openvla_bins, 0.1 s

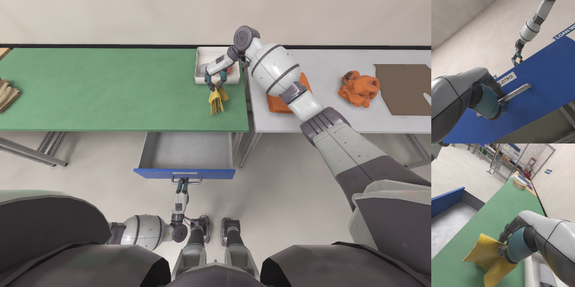R 2 -295 765, -2 45 89, -100 -4 0, 0, tips 24 51 151, 33 72 155, 6 71 154. L -171 212 833, 1 -66 75, 0 75 66, 0, tips 22 -51 152, 30 -63 154, 7 -57 151. Base. Head 0 63. Camera 1514, 0 -45 -89

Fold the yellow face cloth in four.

128 128 128 128 128 128 0 128 128 128 128 128 128 128 128 128 128 128 128 128 128 128 0 128 128 128 128 128 128 128 128 128 128 128 128 128 128
